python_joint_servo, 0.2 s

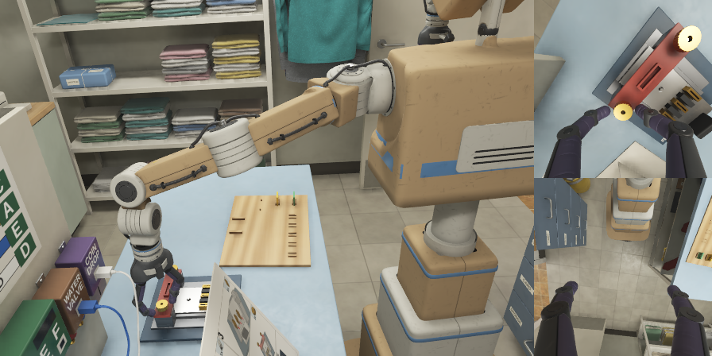R joints 132 -2 -100 84 -84 43 85, 343 -50 393, 0 0 -100, 0 100 0, 126, tips 0 -74 146, 0 74 147. L joints 100 125 -120 46 -70 11 141, -125 731 80, 0 0 -100, 59 -81 0, 35, tips 0 26 146, 0 -26 147. Torso joints 573. Base. Camera -816 527 780, 86 -6 -50, -10 -99 -5
right.servo_j([2.312, -0.036, -1.741, 1.464, -1.464, 0.750, 1.477])
right.gripper.move(0.126)
right.move_thumb(0.000, -0.074, 0.146)
right.move_index(0.000, 0.074, 0.147)
left.servo_j([1.749, 2.176, -2.096, 0.798, -1.221, 0.191, 2.455])
left.gripper.move(0.035)
left.move_thumb(0.000, 0.026, 0.146)
left.move_index(0.000, -0.026, 0.147)
torso.move(0.573)
base.move(0.000, 0.000, 0.000)

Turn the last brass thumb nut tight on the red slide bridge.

left.servo_j([1.747, 2.183, -2.088, 0.805, -1.220, 0.190, 2.456])
